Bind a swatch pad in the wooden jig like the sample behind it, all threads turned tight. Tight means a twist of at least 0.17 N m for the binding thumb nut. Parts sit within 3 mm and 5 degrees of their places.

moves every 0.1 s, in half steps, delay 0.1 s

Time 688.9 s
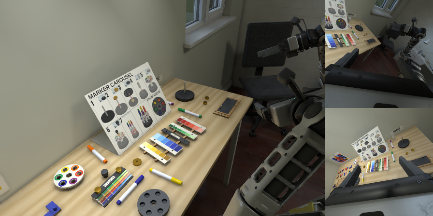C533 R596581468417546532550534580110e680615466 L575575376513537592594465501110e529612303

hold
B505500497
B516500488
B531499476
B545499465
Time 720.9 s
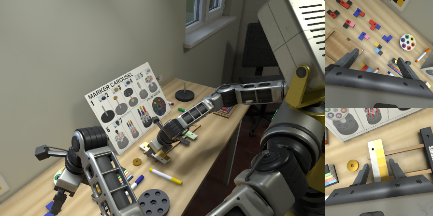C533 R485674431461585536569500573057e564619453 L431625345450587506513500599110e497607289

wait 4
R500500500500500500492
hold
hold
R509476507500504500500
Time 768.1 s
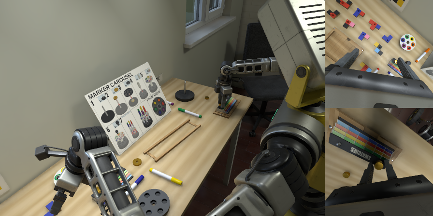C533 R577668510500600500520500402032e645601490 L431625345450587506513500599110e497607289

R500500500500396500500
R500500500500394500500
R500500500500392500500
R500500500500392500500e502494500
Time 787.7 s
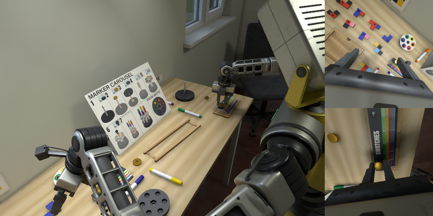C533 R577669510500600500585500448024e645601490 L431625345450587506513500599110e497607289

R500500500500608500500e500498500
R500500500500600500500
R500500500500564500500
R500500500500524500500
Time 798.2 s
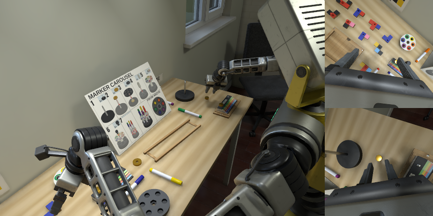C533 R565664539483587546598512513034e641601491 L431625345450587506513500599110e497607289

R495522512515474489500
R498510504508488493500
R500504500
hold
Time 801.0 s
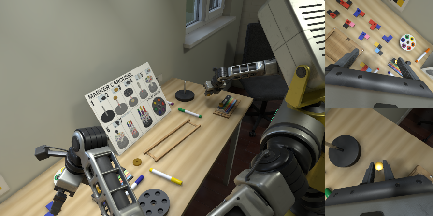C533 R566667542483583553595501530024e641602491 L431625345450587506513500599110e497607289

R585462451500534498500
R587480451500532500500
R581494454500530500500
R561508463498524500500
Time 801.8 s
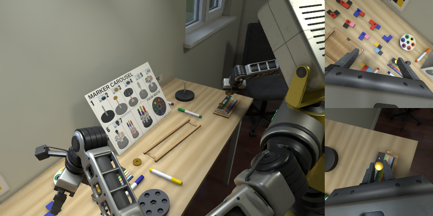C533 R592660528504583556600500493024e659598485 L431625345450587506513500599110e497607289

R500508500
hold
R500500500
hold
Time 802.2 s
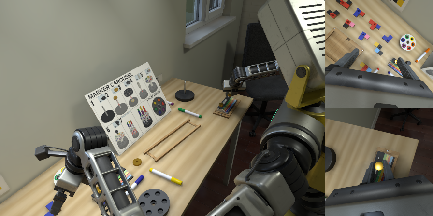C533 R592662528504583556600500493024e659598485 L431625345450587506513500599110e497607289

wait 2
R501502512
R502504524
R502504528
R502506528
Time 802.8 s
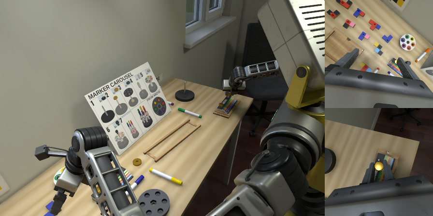C533 R592663530504583556600500493024e658598485 L431625345450587506513500599110e497607289

R504510520
R501512510
R500510504
R500508500
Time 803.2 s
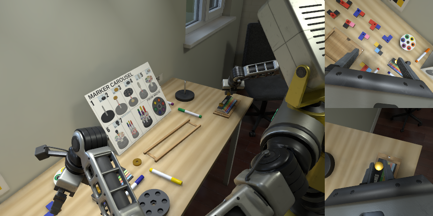C533 R592665534504583556600500493024e657599486 L431625345450587506513500599110e497607289

R500508500
R500506500
R500506500
R500508500
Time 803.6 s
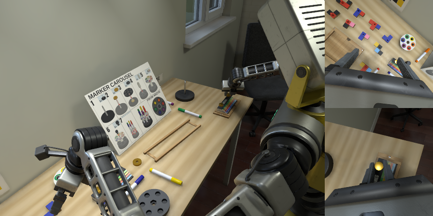C533 R592666535504583556600500493024e657599486 L431625345450587506513500599110e497607289

hold
hold
R500502500500500500510
hold
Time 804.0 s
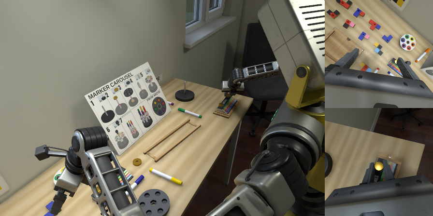C533 R592667535503583556600500493024e657599486 L431625345450587506513500599110e497607289

hold
hold
R500500500496500500500
R500500500486500501500
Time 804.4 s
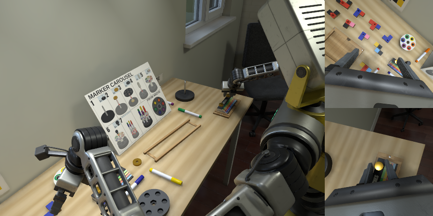C533 R592667535504583556600500493034e657599486 L431625345450587506513500599110e497607289

R500500500476500502500
R498502498470500502500
R498502496468500502500
R500502498468500502500e488492507
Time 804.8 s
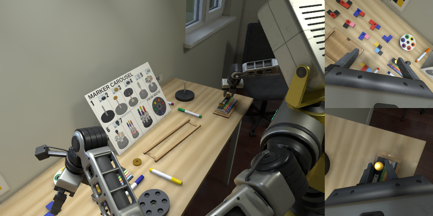C533 R592668534503592540600500493034e656599486 L431625345450587506513500599110e497607289

R502502498468500502500
R500500498468500502500
R500502496468500502500
R500500496470500502500
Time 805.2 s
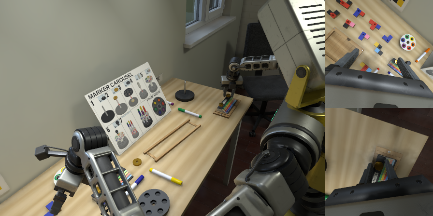C533 R592668534501599517600500493034e652598488 L431625345450587506513500599110e497607289

R500500496472492500500
R500500498482454499500
R500502498494414500500
R500502500500396500500
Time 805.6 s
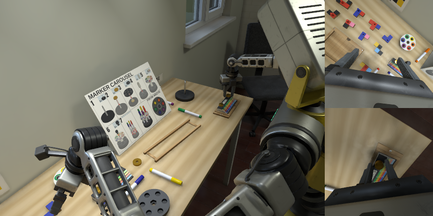C533 R592668533500600500599500516034e648599489 L431625345450587506513500599110e497607289

R500500500500392500500
R500500500500390500500
R500500500500390500500
R500500500502390500500
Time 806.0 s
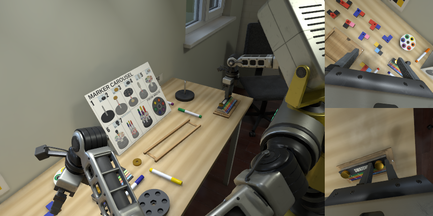C533 R592668533500600499557501582034e648600489 L431625345450587506513500599110e497607289

R500500500502390500500
R500500500500392500500e500496500
R500500500500392500500
R500500500500392500500
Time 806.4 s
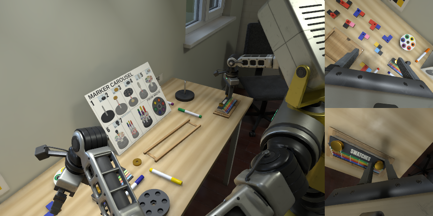C533 R592668533500600500479500598034e648600489 L431625345450587506513500599110e497607289

R502500500500390500500
R500500502500390500500
R500500500500392500500
R500500500500392500500
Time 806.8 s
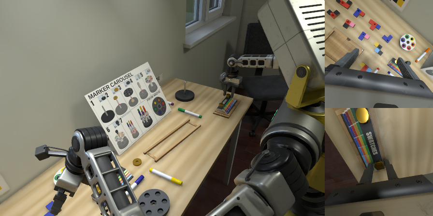C533 R592668533500600500414500552034e648600489 L431625345450587506513500599110e497607289

R500500500500390500500e498492502
R500500500500390500500
R500498500500398500500
R500500500500436500500
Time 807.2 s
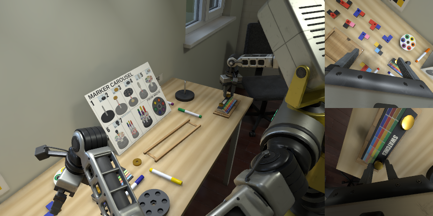C533 R592668533500600500404500474034e648599489 L431625345450587506513500599110e497607289

hold
hold
R500500500500500500485
hold
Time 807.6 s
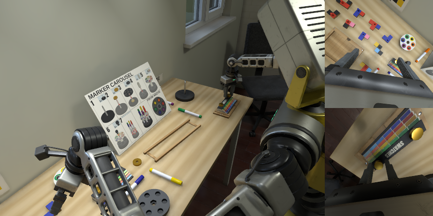C533 R592668533500600500410500456034e648599489 L431625345450587506513500599110e497607289

hold
hold
R500500500500508500500
R500500500500546500493
R500500500500588498504
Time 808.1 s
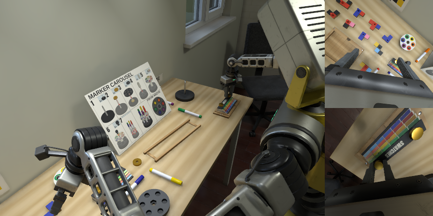C533 R592668533500600500409500458024e648599489 L431625345450587506513500599110e497607289

R500500500500608498500
R500500500500610500500
R500500500500612500500
R500500500500612500500
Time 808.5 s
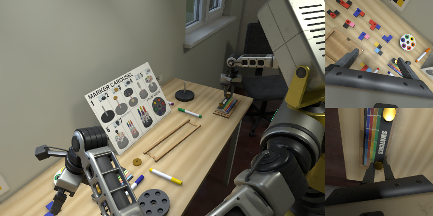C533 R592668533500600500404500529024e648599489 L431625345450587506513500599110e497607289

R500500500500612500500
R500500500500612500500
R500500500500612500500e500496500
R500500500500612500500
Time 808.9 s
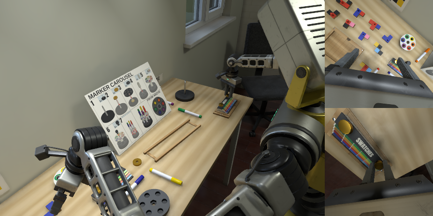C533 R592668533500600500457500590024e648600489 L431625345450587506513500599110e497607289

R500500500500612500500
R500500500500610500500
R500500500500610500500
R500500500500612500500
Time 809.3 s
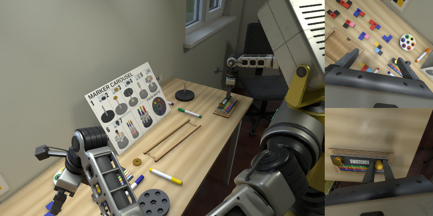C533 R592668533500600500538500593024e648600489 L431625345450587506513500599110e497607289

R500500500500612500500e498494502
R500500500500612500500
R500500500500612500500
R500500500500612500500
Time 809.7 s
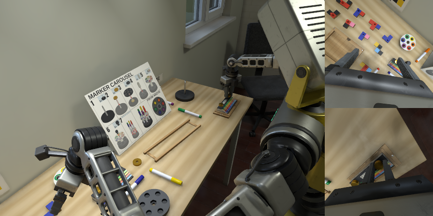C533 R592668533500600500594500535024e648599489 L431625345450587506513500599110e497607289

R500500500500612500500
R500500500500612500500
R500500500500612500500
R500500500500612500500
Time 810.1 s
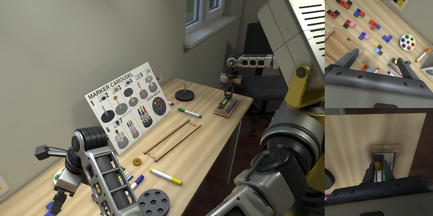C533 R592668533500600500589500454024e648599489 L431625345450587506513500599110e497607289

R500500500500612500500
R500500500500612500500
R500500500500612500500e500496500
R500500500500604500500
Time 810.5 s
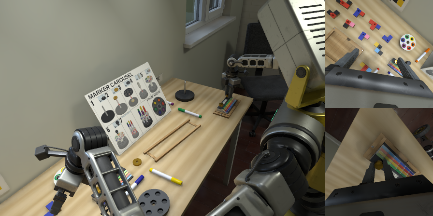C533 R592668533500600500525500403024e648600489 L431625345450587506513500599110e497607289

R500500500500564500500
R500500500500524500500
hold
hold
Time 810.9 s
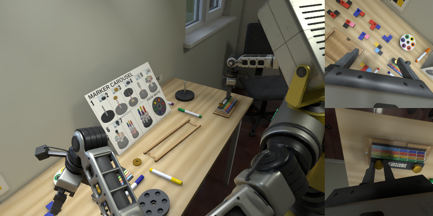C533 R592668533500600500476500403024e648600489 L431625345450587506513500599110e497607289

R500500500500498500510
R500500500500498500508
hold
hold
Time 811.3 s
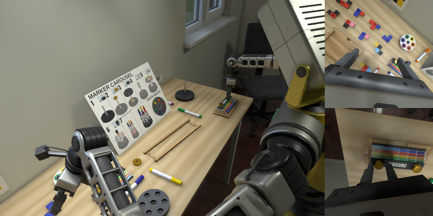C533 R592668533500600500476500403032e648600489 L431625345450587506513500599110e497607289

R500500500500494500500
R500500500500456500500
R500500500500416500500
R500500500500396500500
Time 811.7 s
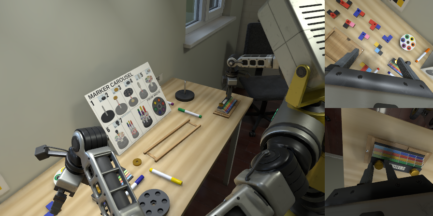C533 R592668533500600500498500400032e648600489 L431625345450587506513500599110e497607289

R500500500500392500500
R498500500500392500500
R498500500500392502500e502492500
R500500500500392502500
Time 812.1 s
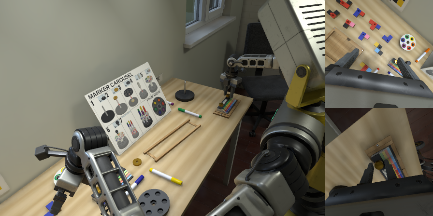C533 R592668533500600500570500429032e647600489 L431625345450587506513500599110e497607289

R502498500500392500500
R500500498500392500500
R500500500500392500500
R500500500502392500500
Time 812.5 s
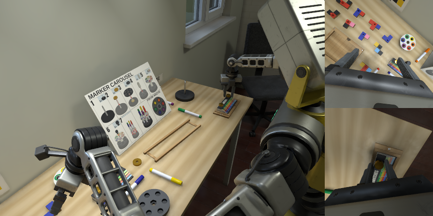C533 R592668533500600499600500502032e648599489 L431625345450587506513500599110e497607289

R500500500500392500500
R500500500500392500500
R500500500500392500500
R500500500500392500500
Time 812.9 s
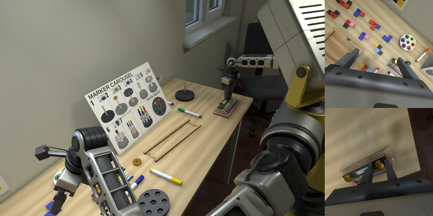C533 R592668533500600500568500573032e648600489 L431625345450587506513500599110e497607289

R500500500500392500500
R500500500500392500500e498494502
R500500500500392500500
R500500500500392500500
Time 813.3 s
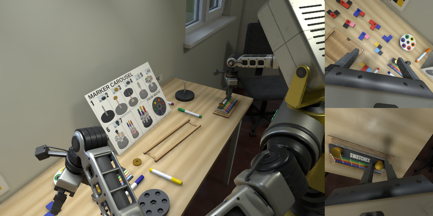C533 R592668533500600500494500600032e647599489 L431625345450587506513500599110e497607289

R500500500500392500500
R500500500500394500500
R502500500500394500500
R502500500500392500500
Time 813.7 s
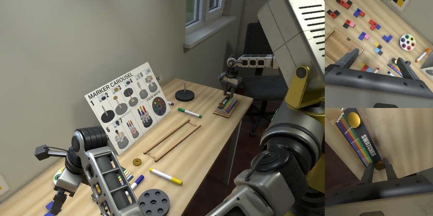C533 R592668533500600500424500565032e648599489 L431625345450587506513500599110e497607289

R500500500500392500500
R498500500500392500500
R500500500500398500500e494494504
R500500500500436500500
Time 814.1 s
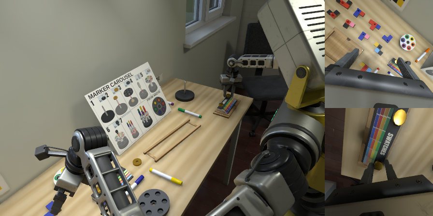C533 R592668533500600500400500491032e648600489 L431625345450587506513500599110e497607289

R500500502500478500500
hold
R500500500500500500487
hold
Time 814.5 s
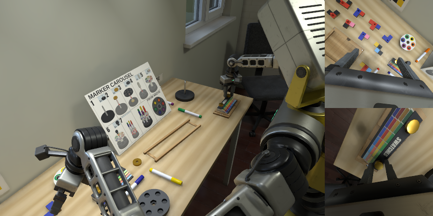C533 R592668533500600500404500472031e648599489 L431625345450587506513500599110e497607289

hold
hold
R500500500500508500493
R500500500500546500504
R500500500500586500500
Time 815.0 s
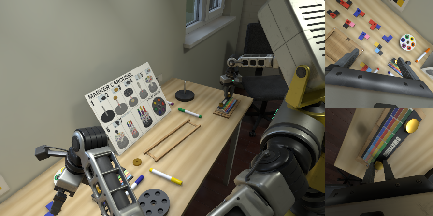C533 R592668533500600500402500478024e648599489 L431625345450587506513500599110e497607289

R500500500500604500500
R500500500500606500500
R500500500500608500500
R500500500500608500500
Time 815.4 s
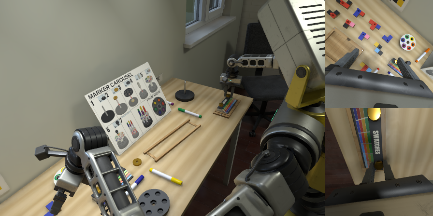C533 R592668533500600500414500552024e648599489 L431625345450587506513500599110e497607289

R500500500500608500500
R500500500500608500500
R500500500500608500500
R500500500500608500500e500496500
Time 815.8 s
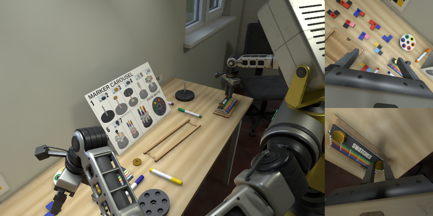C533 R592669533500600500478500598024e648600489 L431625345450587506513500599110e497607289

R500500500500608500500
R500500500500608500500
R500500500500608500500
R500500500500608500500
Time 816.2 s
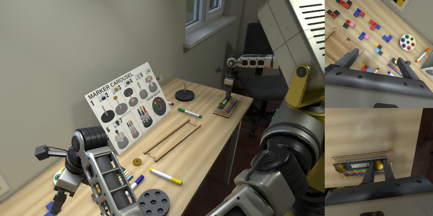C533 R592669533500600500555500583024e648599489 L431625345450587506513500599110e497607289

R500500500500608500500
R500500500500608500500
R500500500500608500500e498494502
R500500500500608500500
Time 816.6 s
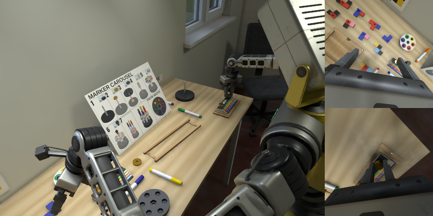C533 R592669533500600500598500518024e648600489 L431625345450587506513500599110e497607289

R498500500500608500500
R500500500500608500500
R500500500500608500500
R500500500500608500500
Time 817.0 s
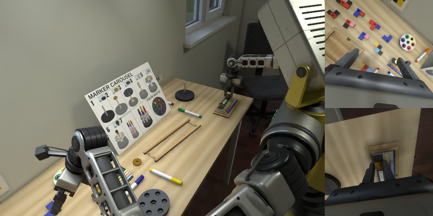C533 R592669533500600500581500441024e648599489 L431625345450587506513500599110e497607289

R500500500500608500500
R500500500500608500500
R500500500500608500500
R500500500500600500500
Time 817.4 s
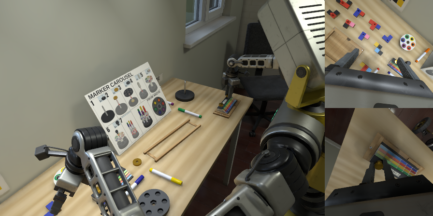C533 R592669533500600500514500401024e648600489 L431625345450587506513500599110e497607289

R500500500500564500500
hold
R500500500500504500500
hold
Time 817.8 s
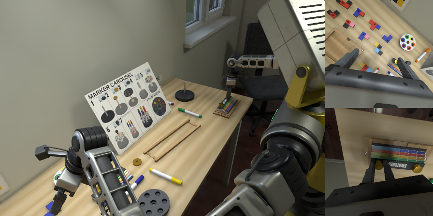C533 R592669533500600500476500403024e648600489 L431625345450587506513500599110e497607289

R500500500500500500510
R500500500500500500508
hold
hold
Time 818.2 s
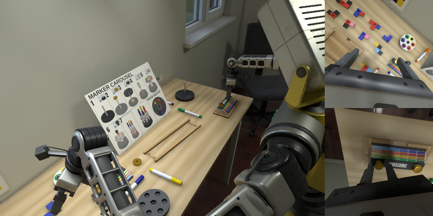C533 R592669533500600500476500403032e648600489 L431625345450587506513500599110e497607289

R500500500500492500500e498490502
R500500500500454500500e500492500
R500498500500416500500
R500500500500396500500
